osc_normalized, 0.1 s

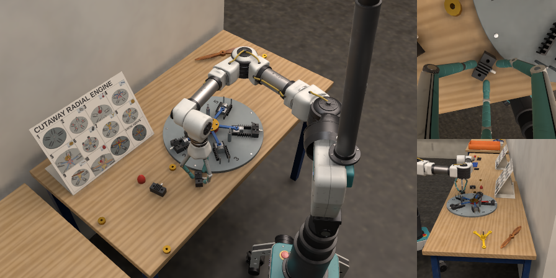R 474 -109 34, 0 0 -100, -97 -26 0, 44, tips 0 -28 200, 25 14 200, -25 14 200. Base. Camera 273 819 1346, 12 -64 -76, -99 -17 -1

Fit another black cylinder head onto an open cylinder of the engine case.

[0.000, 0.000, 0.000, 0.000, 0.000, 0.000, 0.57, 0.000, 0.016, 0.000, -0.016, -0.010, 0.000, 0.016, -0.009, 0.000, 0.000, 0.000, 0.000]
